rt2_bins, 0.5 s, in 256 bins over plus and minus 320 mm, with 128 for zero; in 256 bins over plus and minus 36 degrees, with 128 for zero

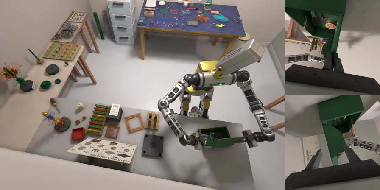R 514 -163 184, 3 89 -45, -100 3 -1, 70. L 527 40 174, 0 -91 -42, 100 -3 7, 8. Base. Camera 685 -630 1232, -50 2 -86, 8 100 -2

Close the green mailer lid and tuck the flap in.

0 121 127 140 101 120 127 94 115 128 124 125 58 129 242 128 128 128
